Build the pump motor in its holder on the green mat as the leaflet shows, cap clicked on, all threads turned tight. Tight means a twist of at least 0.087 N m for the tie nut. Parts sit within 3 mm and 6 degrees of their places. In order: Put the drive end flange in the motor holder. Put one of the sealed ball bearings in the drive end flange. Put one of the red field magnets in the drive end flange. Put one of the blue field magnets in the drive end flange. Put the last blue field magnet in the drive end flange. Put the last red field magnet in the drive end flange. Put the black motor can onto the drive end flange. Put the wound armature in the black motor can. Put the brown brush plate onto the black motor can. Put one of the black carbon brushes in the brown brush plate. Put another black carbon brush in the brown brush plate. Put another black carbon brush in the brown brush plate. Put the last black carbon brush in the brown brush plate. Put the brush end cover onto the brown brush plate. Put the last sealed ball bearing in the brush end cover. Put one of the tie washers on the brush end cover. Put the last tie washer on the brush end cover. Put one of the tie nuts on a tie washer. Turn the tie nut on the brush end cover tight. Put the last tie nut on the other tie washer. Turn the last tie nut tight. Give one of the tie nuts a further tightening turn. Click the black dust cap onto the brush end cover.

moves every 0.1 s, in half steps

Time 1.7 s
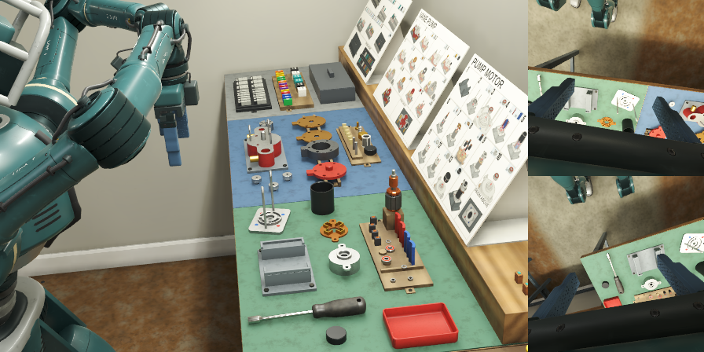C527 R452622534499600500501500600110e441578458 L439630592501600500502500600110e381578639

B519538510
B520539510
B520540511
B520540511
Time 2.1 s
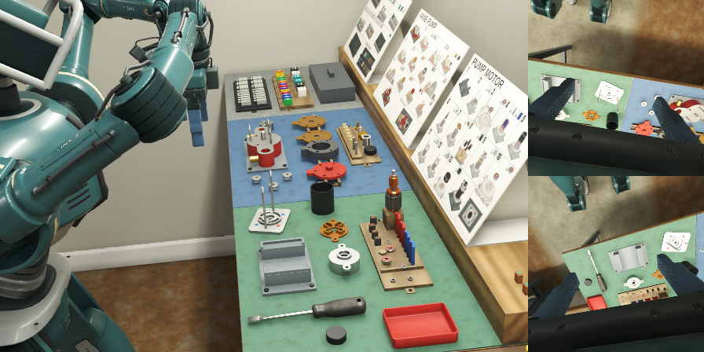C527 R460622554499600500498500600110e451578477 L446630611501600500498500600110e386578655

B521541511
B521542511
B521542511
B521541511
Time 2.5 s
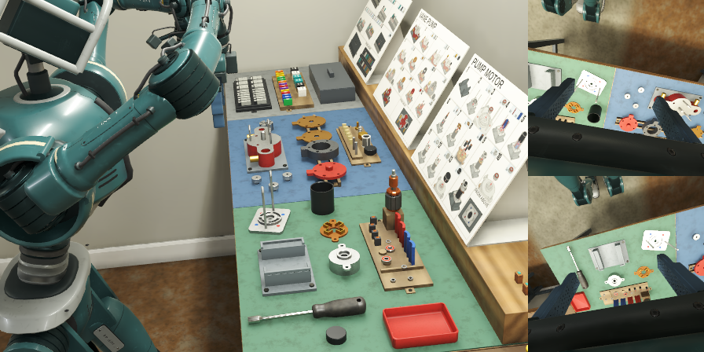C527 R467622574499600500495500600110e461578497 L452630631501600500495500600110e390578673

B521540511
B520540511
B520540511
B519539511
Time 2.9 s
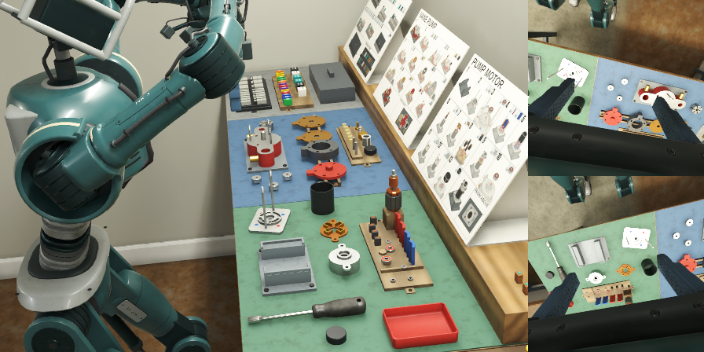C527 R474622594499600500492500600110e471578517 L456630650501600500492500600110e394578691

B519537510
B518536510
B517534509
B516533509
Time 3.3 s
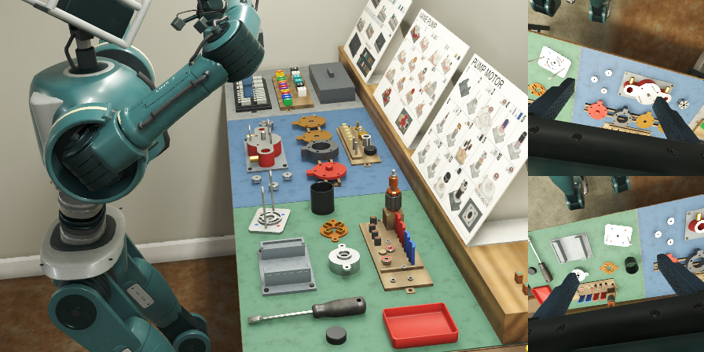C527 R480622612499600500489500599110e479578536 L460630668501600500489500599110e396578707

B516531508
B515528508
B513526507
B512524507
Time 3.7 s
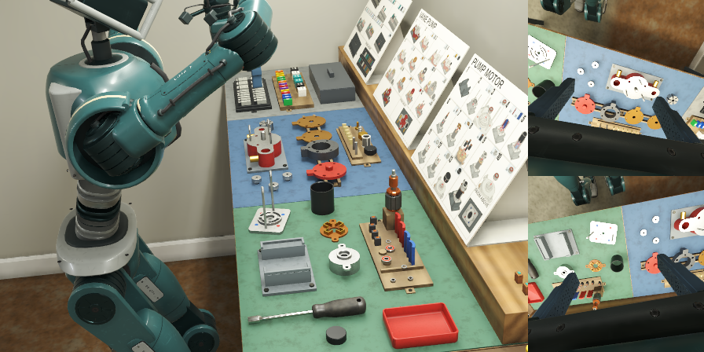C527 R484622626499600500487500599110e485578550 L463630681501600500487500599110e398578720

B511522506
B510519505
B508516504
B507513503
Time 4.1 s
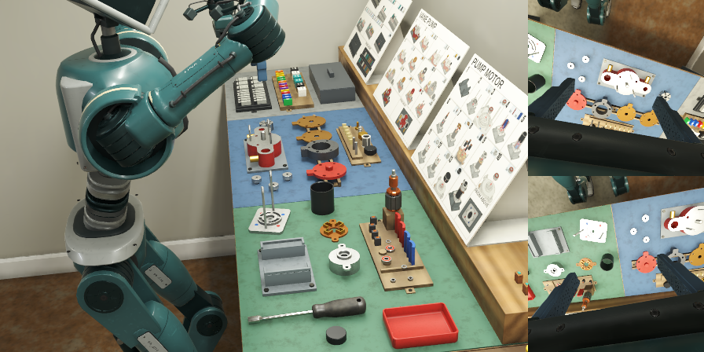C527 R486622636499600500485500599110e488578560 L465630690501600500486500599110e400578729

B505510503
B504507502
B502504501
hold
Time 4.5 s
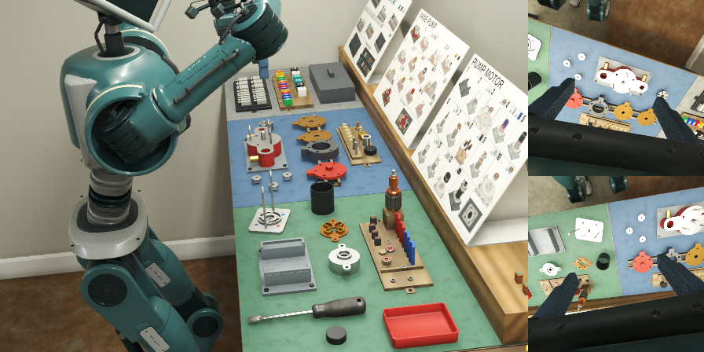C527 R487622639499600500485500599110e490578564 L465630694501600500485500599110e400578732

hold
hold
hold
L501500502
R501498496500502500500 L503502508
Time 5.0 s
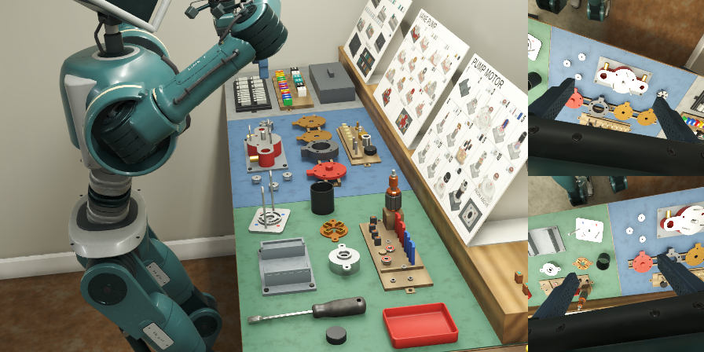C527 R487622639499600500485500599110e490578564 L465630693501600500485500599110e400578732

R499500492500504500500 L507506514
R499516485500506500500 L517512528
R499538479500508500494 L522516543
R502562470500512500500 L526518548
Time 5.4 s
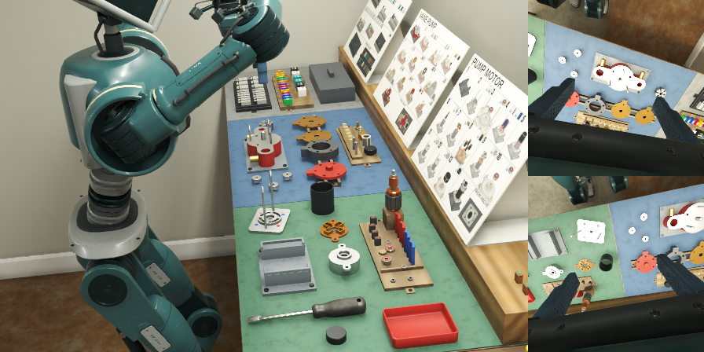C527 R487625636499600500489500599106e491579561 L468632699501600500485500599110e401581734

R502580463500516500500 L525516546
R500594458500520500500 L519512536
R499598456500520500500e517530458 L513508523
R500600453500520500500e513530459
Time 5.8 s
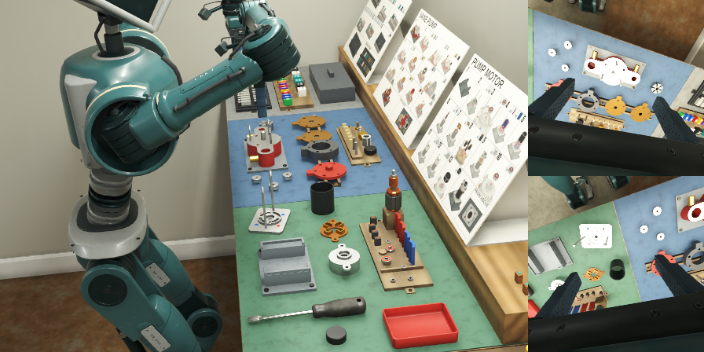C527 R486644628499600500502500600104e495586553 L472635707500600500485500599110e402584735

R500600453500520500500 L501500504
R500600453500520500500
R499596456500520500500
R499586462500518500500
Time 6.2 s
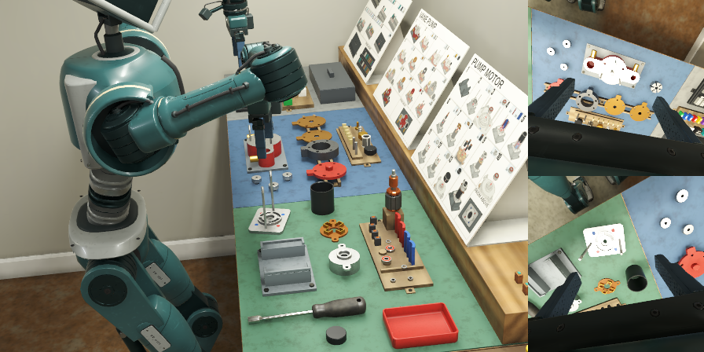C527 R486665618500600500517500599104e498594545 L472635707501600501485500599110e402584736

R500572470500514500500
R501550480499508498500
R500532489e502508499
R499514498
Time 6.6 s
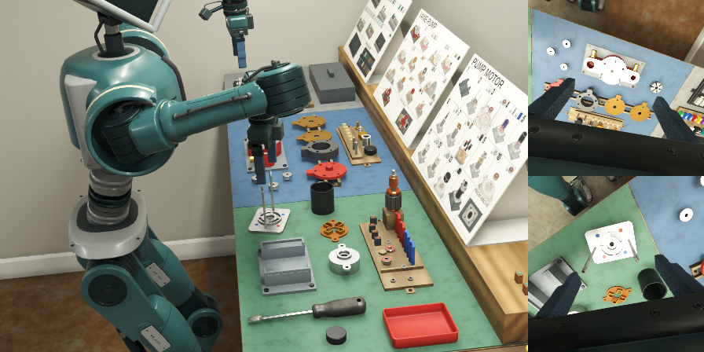C527 R486677613500600500523500597104e499599542 L472635707501600501485499599110e402584735

R500504500
hold
hold
R501500496500502500500
R499500492
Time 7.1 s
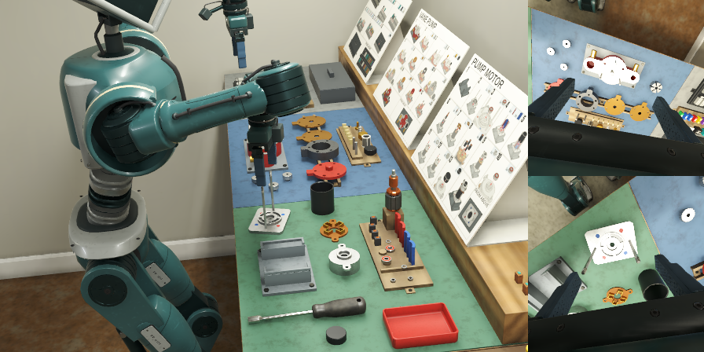C527 R486677613500600500524500597104e499599542 L472635707501600501485499599110e402584735

R498498490
R497498491
hold
hold
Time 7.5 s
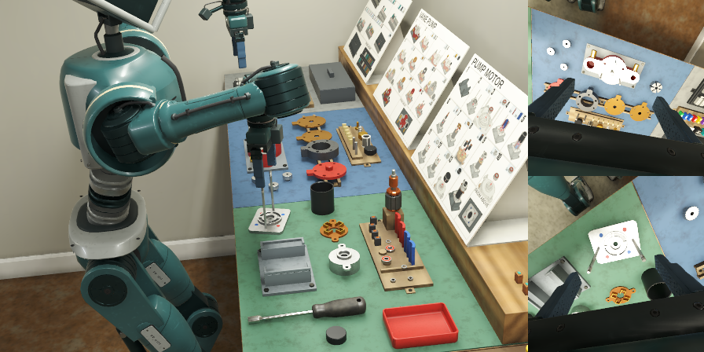C527 R485677611500600500524500597104e499599540 L472635707501600501485499599110e402584735

hold
R499498498501500502500
R499496496
hold
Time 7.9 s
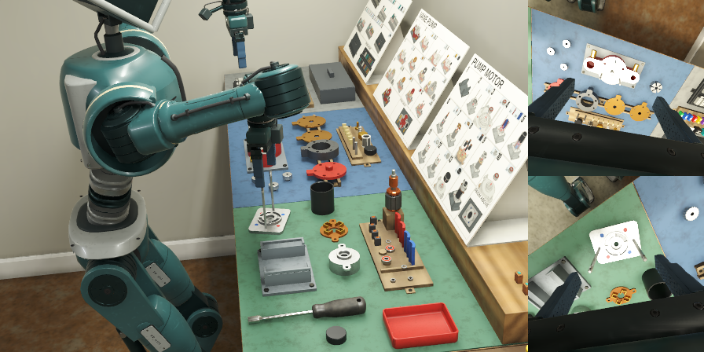C527 R485676611499600500524500597104e499599540 L472635707501600501485499599110e402584735

hold
hold
R501506502
R501512502500498500500
R501524502
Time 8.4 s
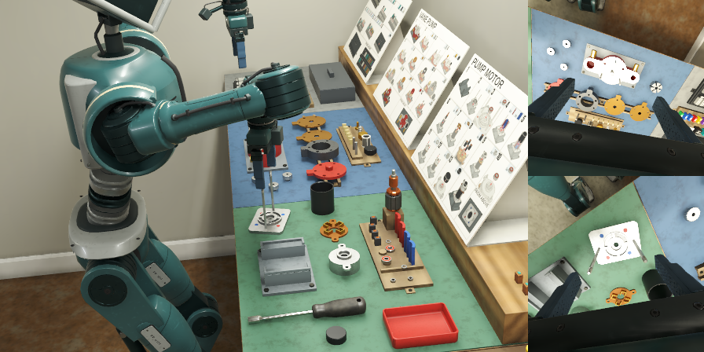C527 R485678611499600500523500597104e499600540 L472635707501600501485499599110e402584735

R501534502
R498540501
R500538500
R500528500
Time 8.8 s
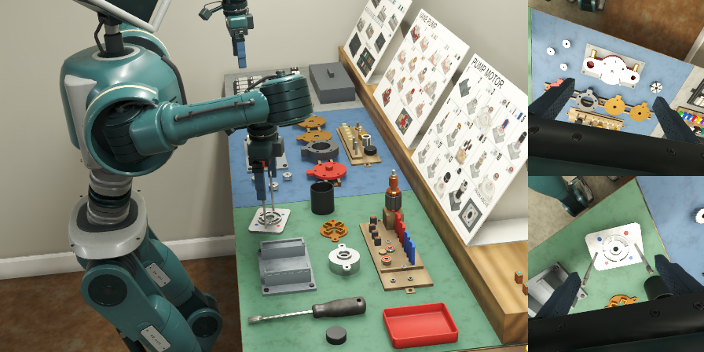C527 R485686611499600500523500597104e500604541 L472635707501600501485499599110e402584735

R500518500
R500508500
hold
hold
R500500500500500500494
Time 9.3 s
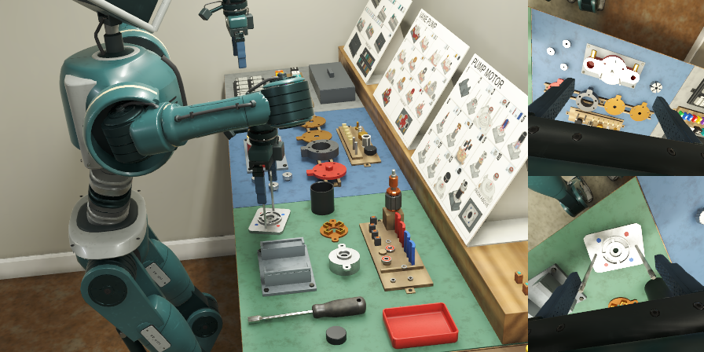C527 R485688611499600500523500597104e500605542 L472635707501600501485499599110e402584735

hold
hold
R500500500500500500494
hold
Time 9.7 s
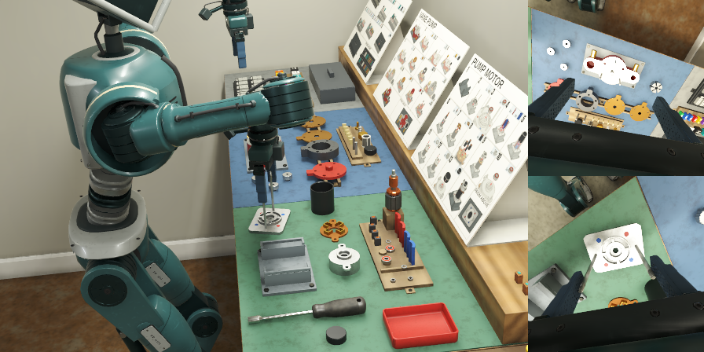C527 R485688611499600500523500597092e500606542 L472635707501600501485499599110e402584735

R500500500500500500494
hold
R500500500500500500494
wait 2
R500494500
R500486500
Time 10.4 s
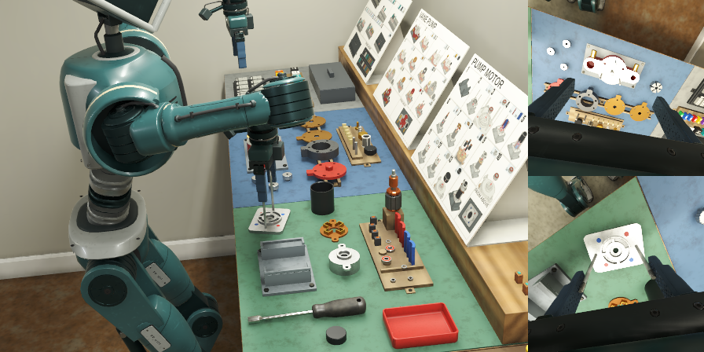C527 R485687611499600500523500597087e500605542 L472635707501600501485499599110e402584735

R499470498
R500452494e491468486
R503446480500496500500
R507454459500492500500
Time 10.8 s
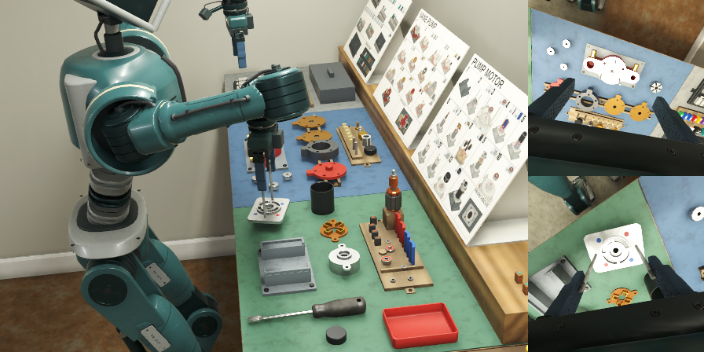C527 R486678608499600500521500598087e499600538 L472635708501600501485500599110e402584736

R510464433500490500500
R512468410500486500500
R516472396500482500500
R515480390500482500500e437506385
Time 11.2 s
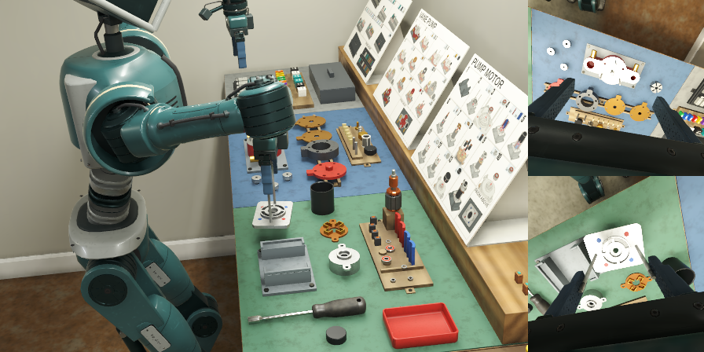C527 R489672589499600501510499599087e491599518 L472635707501600501485500599110e402584736

R517490388498482501500e429512392
R517496388498482501500e422526396
R516500396500482500500e420532410 L500500500
R514504410500484500500e428532430
